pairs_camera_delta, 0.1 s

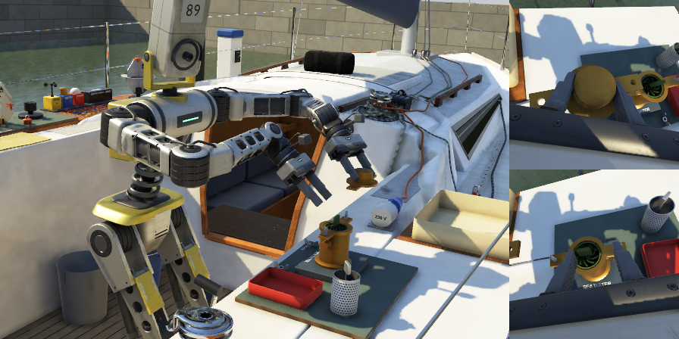R 169 71 1565, 65 75 -15, -46 22 -86, 52. L 298 14 1713, 43 81 -40, -79 13 -60, 54. Base. Camera 1485, 5 -96 -27

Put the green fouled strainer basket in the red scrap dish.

R: position x=+8 y=-2 z=+23 rotation rx=-0.1 ry=+1.4 rz=+0.5 | L: position x=+12 y=-8 z=+20 rotation rx=-0.1 ry=-0.1 rz=-0.2 grip=-11 | base forward=+0 left=+0 turn_left=+0.0
